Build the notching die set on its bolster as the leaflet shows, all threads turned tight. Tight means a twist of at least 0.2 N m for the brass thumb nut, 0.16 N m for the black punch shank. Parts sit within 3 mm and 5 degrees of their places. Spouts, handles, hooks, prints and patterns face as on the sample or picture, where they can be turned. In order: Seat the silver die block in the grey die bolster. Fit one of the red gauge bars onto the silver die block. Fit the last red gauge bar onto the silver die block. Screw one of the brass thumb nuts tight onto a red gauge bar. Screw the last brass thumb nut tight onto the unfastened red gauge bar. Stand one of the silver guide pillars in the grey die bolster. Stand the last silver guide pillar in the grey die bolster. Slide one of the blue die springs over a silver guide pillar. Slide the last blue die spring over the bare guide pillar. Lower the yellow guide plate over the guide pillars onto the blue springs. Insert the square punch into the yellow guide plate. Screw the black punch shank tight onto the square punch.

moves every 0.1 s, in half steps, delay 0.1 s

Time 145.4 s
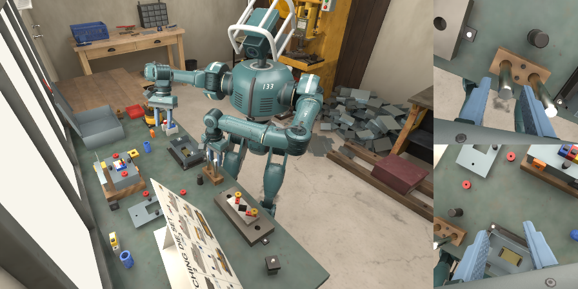C538 R438638457492595470404500527044e414609539 L492672434501600500427500569038e561621406

L500522500
L500512500
hold
hold
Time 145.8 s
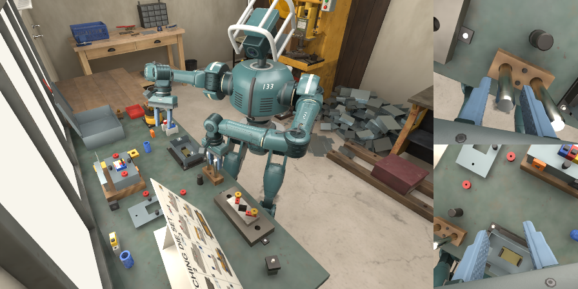C538 R438638457492595470404500527044e414609539 L493676434501600500427500569038e561624406

hold
L500500500500500502462
hold
hold
hold
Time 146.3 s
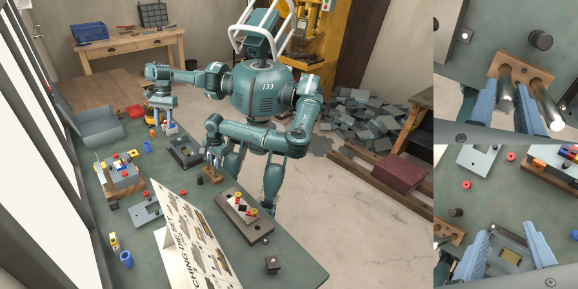C538 R438638457492595470404500527044e414609539 L493676434500600500427500569020e562624406

hold
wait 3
L500490500
L500478500
L500458500
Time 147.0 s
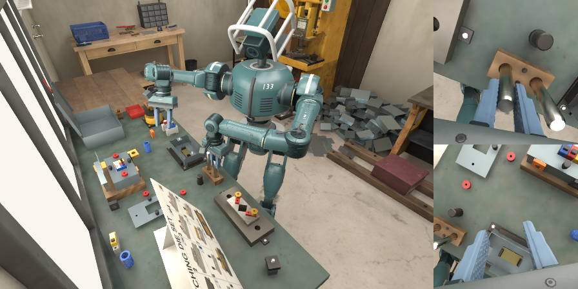C538 R438638457492595470404500527044e414609539 L493676434500600500427500569019e562624406

L501440496
L507430480
L517434462
L531452435500498498500
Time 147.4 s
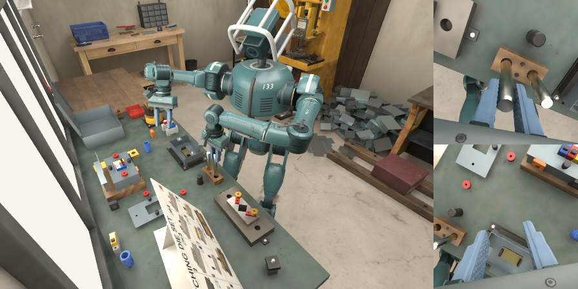C538 R438638457492595470404500527044e414609539 L493664432500600500427500569019e562618405

L539472413498496498500
L542490407500494500500
L541506411
L530524433500498500500
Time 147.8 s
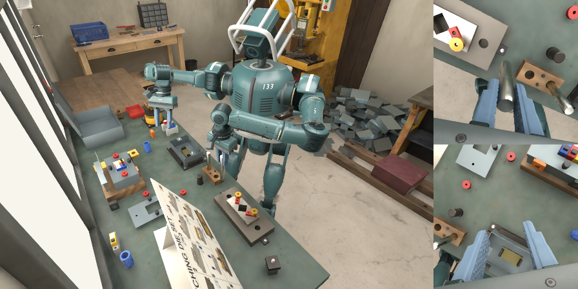C538 R438638457492595470404500527044e414609539 L501657415500600500425500567019e573615402

L519536458
L509534480
L503522495
L500510500
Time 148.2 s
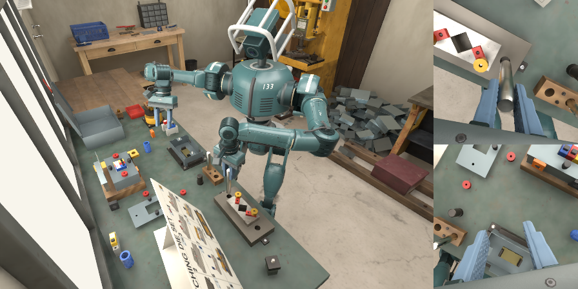C538 R438638457492595470404500527044e414609539 L506663405500600500425500566019e580618400

hold
hold
L500498502
L500500502
L500506502
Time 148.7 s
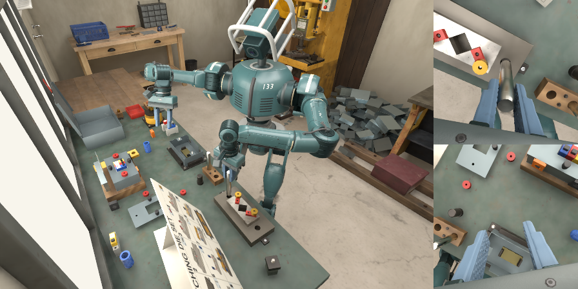C538 R438638457492595470404500527044e414609539 L506665405500600500425500566019e580619400

L502512502
L502514502
L500514500498500500500
L500514500
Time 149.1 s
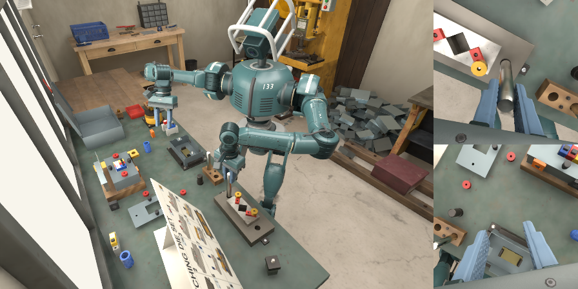C538 R438638457492595470404500527044e414609539 L506668405500600500425500566019e580620400

L500516500
L500518500
L500528500
L500536500
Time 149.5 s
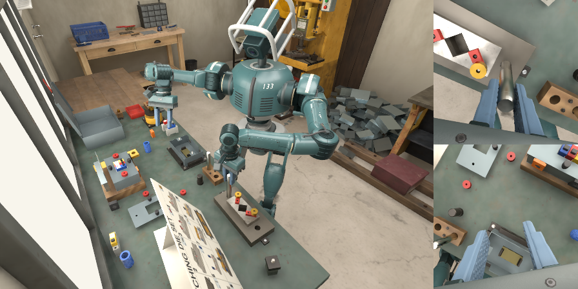C538 R439638457492595470404500527044e414609539 L506670405500600499425501566019e580621400

L500542500
L500546500
L500548500
L500546500
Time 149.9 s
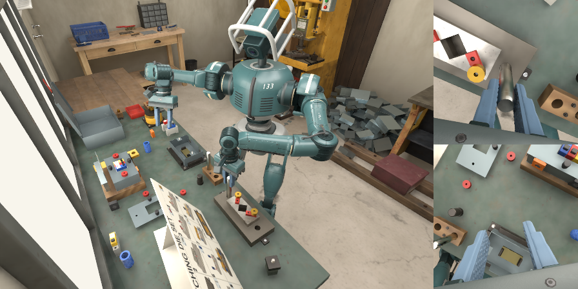C538 R439638457492595470404500527044e414609539 L506674405500600498425501566020e580623400

L500542502
L502538502
hold
hold
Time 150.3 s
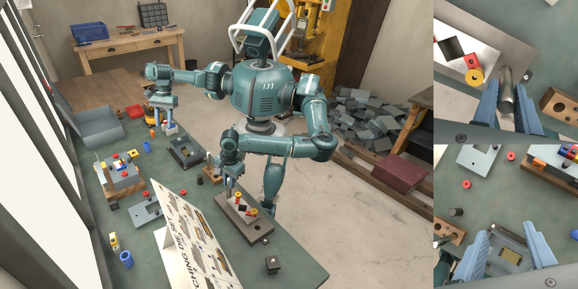C538 R439638457492595470404500527044e414609539 L506675405499600498425501566020e581624400

hold
L502526502
L502518502
L502510502
L502502502
L502498502
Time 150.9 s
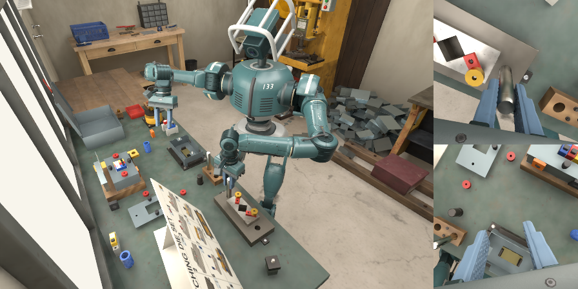C538 R438638457492595470404500527044e414609539 L506675405499600498425501566019e581624400

L500494502
hold
hold
R495500507500504500500 L502496502502500500519
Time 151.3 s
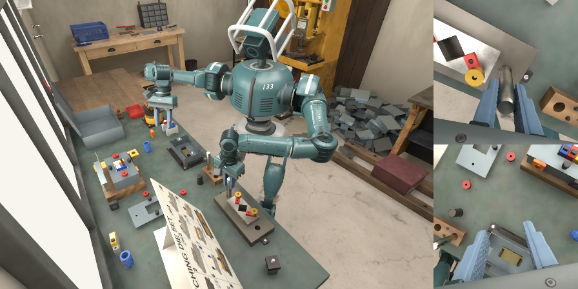C538 R438638457492595470404500527044e414609539 L506675405500600498425501566019e581624400

R491500516500506500500
R481500528500512500500
R471502540500518500500 L500500500
R460502556500524500500 L498492500
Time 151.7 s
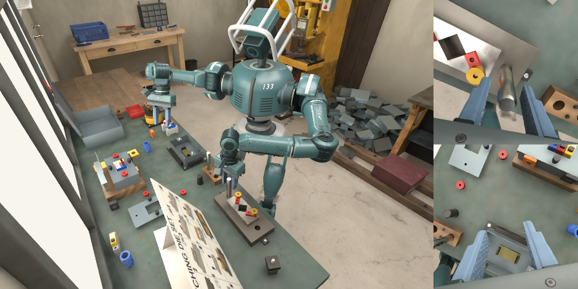C538 R435638461490595471406500534044e415610542 L507675405500600499425500566038e581624400

R452500568500528500500 L498480500
R450500572500530500500 L500462500
R452500572500530500500 L500448502
R458500561500526500500 L495438515
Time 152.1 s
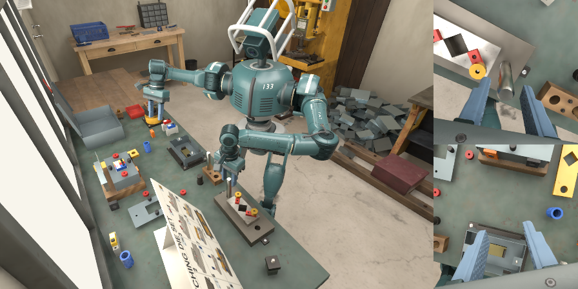C538 R425638476484595473415501553044e419615556 L506668405500600499425500566038e580621400

R466502547502520500500 L483440532
R478502533502514500500 L469458554
R487500519500510502500 L459478577
R494500509 L453492588502502498500
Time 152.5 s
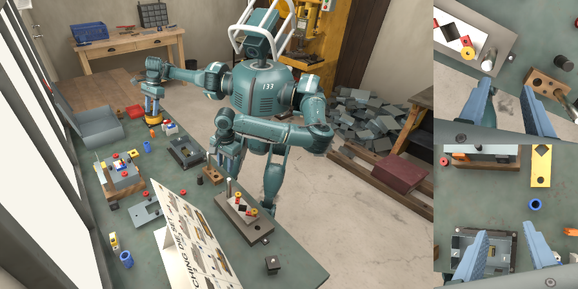C538 R419638485481595476423501564044e424618566 L501657414500600499425500566038e575615401

L452500590
L452504590500502500500
L455504586500502502500
L460504572500502502500
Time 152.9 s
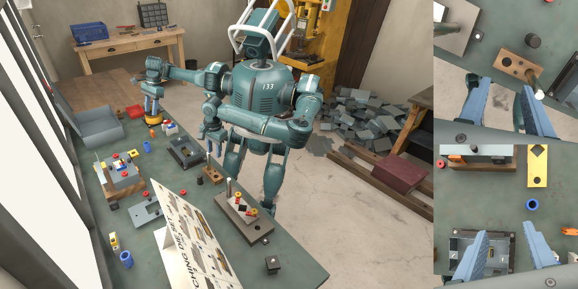C538 R418638486480595476424500565044e425619567 L491657434500600499426501567038e560614406

L470504558
L479504539
L488502523
L494500511
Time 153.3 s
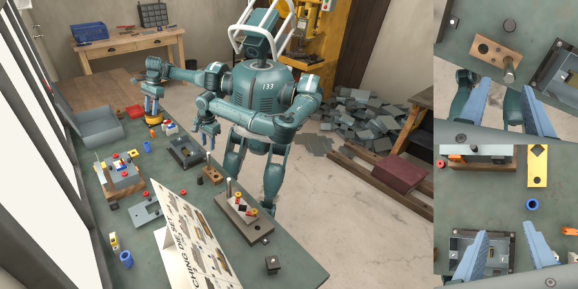C538 R418638486480595476424500565044e425619566 L484658445500600499426500568038e551614412

hold
hold
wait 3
L502502498
hold
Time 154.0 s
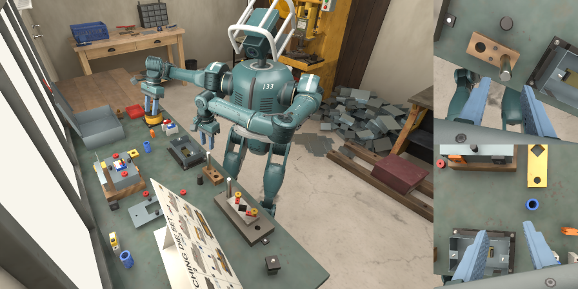C538 R418638486480595476424500565044e425619566 L484658446500600500426500568038e550614413

hold
hold
L500506500
L500516500500502500500
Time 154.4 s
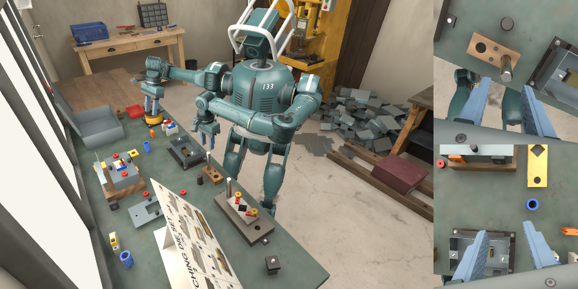C538 R418638486480595476424500565044e425619566 L484658446500600500427500568038e550614412

L500530502
L500540502
L500544502502500500500
L500544500
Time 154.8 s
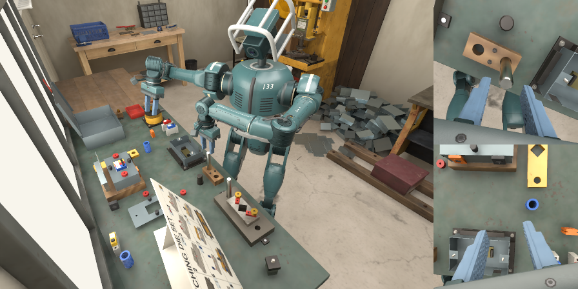C538 R418638486480595476424500565044e425619566 L484666446500600500427500568038e550617412

L498542500
L500536500
L500526500
L500516500
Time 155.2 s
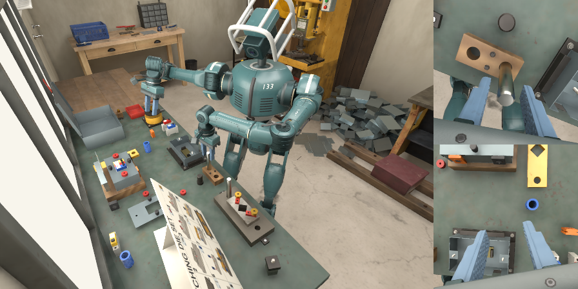C538 R418638486480595476424500565044e425619566 L484674446500600500427500568038e550622412

L500508500
hold
hold
L500500500500500500462
hold
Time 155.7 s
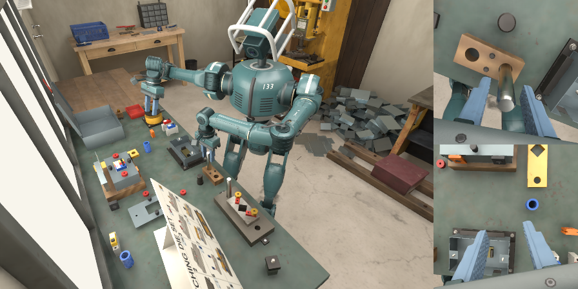C538 R418638486480595476424500565044e425619566 L484676446500600500427500568038e550623412

hold
hold
hold
hold
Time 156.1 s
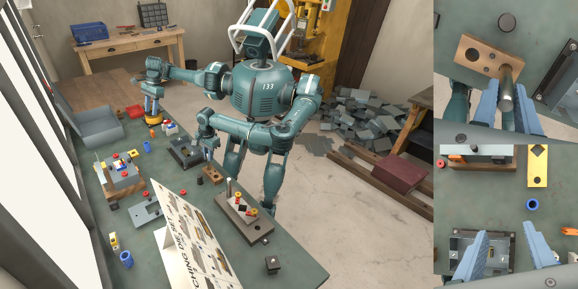C538 R418638486480595476424500565044e425619566 L484676446500600500427500568020e550623412

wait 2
L500490500
L500478500
L500456500
L502436500
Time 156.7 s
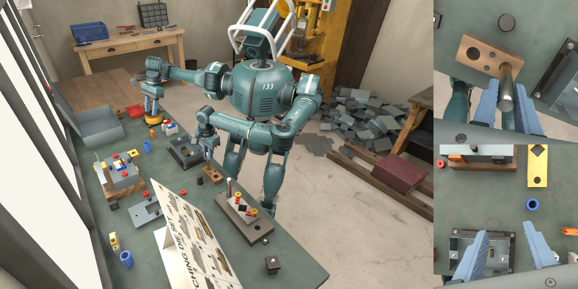C538 R418638486480595476424500565044e425619566 L484673446500600500427500568019e550622412

L508424497
L520422488
L542432476
L565448468e561460468
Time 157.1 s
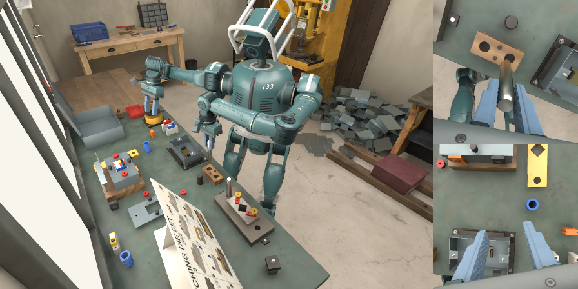C538 R418638486480595476424500565044e425619566 L487657445500600500427500569019e552614411

L584468458500498498500e583464462
Re500506498 L593486450
L588496437500498500500
L578500425500498500500
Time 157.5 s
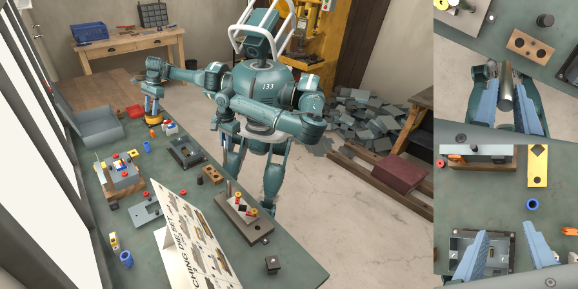C538 R418638486480595476424500565044e425619566 L506651435500600500427500568019e569608403

L566500415500498498500
L554500409
L543500401500498500500
L536500396
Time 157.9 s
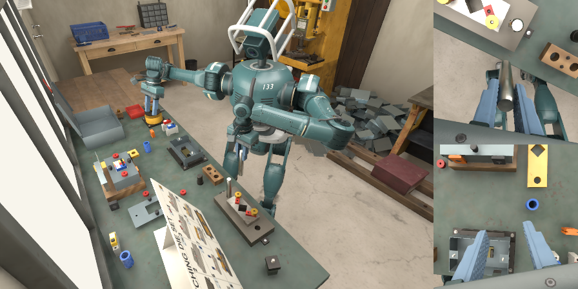C538 R418638486480595476424500565044e424619566 L520651416500600500426500567019e589611399

L529498395
L524500396
L521502394498498498500
L519508395
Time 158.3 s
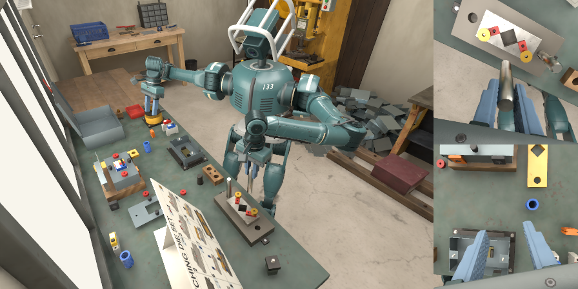C538 R418638486480595476424500565044e424619566 L526651392500600501425500566019e598612399

L518520399
L516532410
L511544437
L506552464500498500500
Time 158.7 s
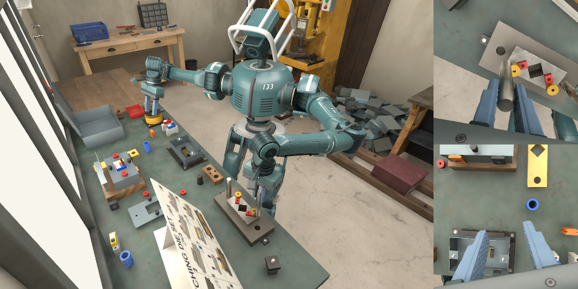C538 R418638486480595476424500565044e424619566 L531656371501600500425500566019e598614399

L499542486
L498526498
L498510502
hold
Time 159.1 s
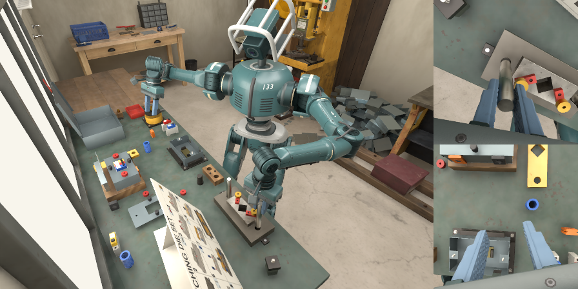C538 R418638486480595476424500565044e424619566 L531665368501600500424500565019e598618399

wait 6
L498502500
L498508500
L500514500
L500514500
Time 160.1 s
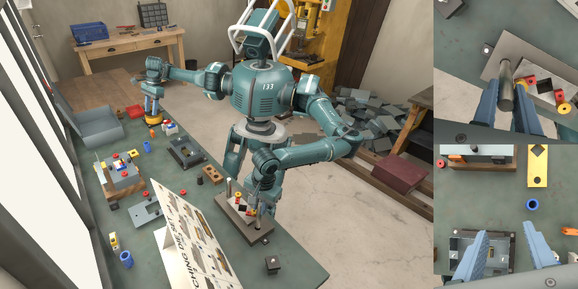C538 R418638486480595476424500565044e424619566 L531666368501600500424500565019e598619399

L500514500
L500514500
L500518500
L498526500
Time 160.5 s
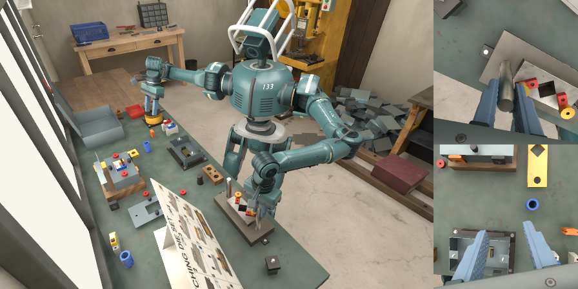C538 R418638486480595476424500565044e424619566 L531669368501600500424500565019e598620399

L498534500502500502500
L500540500
L500546500
L500552502
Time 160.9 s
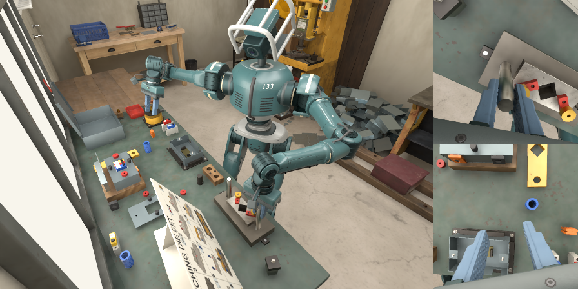C538 R418638486480595476424500565044e424619566 L531670368500600500424500565020e598621399

L500552502
L500546502e502514502
L500540502e502512502
Le502514502
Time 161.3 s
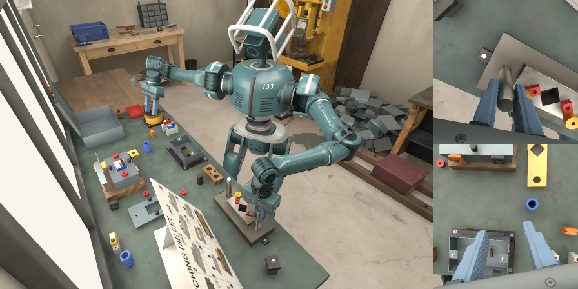C538 R418638486480595476424500565044e425619566 L531674368500600499424500565020e598622399

hold
hold
L501526504
L501518504
L501510504
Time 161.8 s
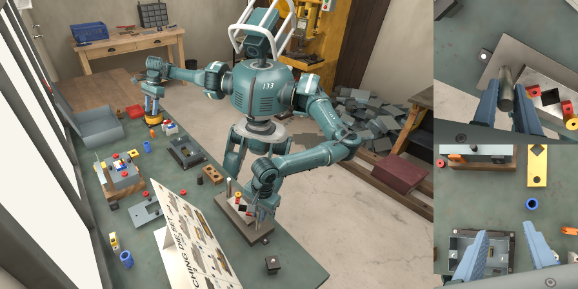C538 R418638486480595476424500565044e425619567 L531674368500600499424500565019e598622399

L501502504
L501496504
L500492502
hold
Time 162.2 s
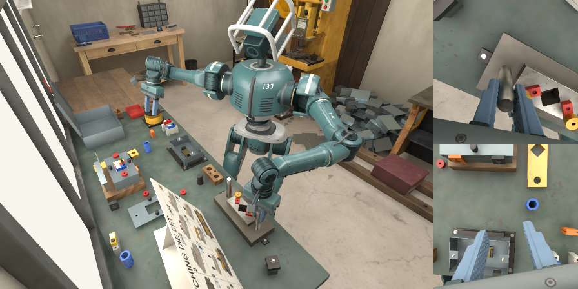C538 R418638486480595477424500565044e425619566 L531674368500600500424500565019e598622399

hold
R496508501500498500506 L501494504502500500519
R490520502500496500500
R482538503500494500500
